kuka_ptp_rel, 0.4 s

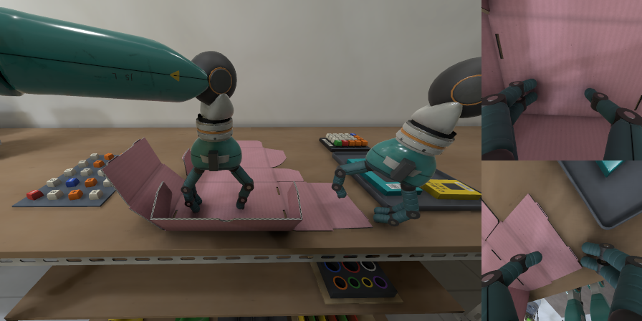R joints 67 65 -77 98 -97 55 -9, 482 -239 19, 16 22 -96, -54 -80 -27, 55, tips 0 -37 135, 12 36 135, -12 35 136. L joints 77 28 -73 75 -105 82 -28, 490 46 18, 0 1 -100, -1 -100 -1, 73, tips 0 44 145, 12 -46 146, -12 -46 146. Torso joints 487. Base. Head 0 28. Camera 197 0 272, 88 0 -47, 0 -100 0

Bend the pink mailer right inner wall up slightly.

R: PTP_REL {A1 -0.56, A2 -0.48, A3 -0.18, A4 -0.57, A5 -0.46, A6 -0.56, A7 -0.15}
R: GRIP(55.5)
L: GRIP(75.7)
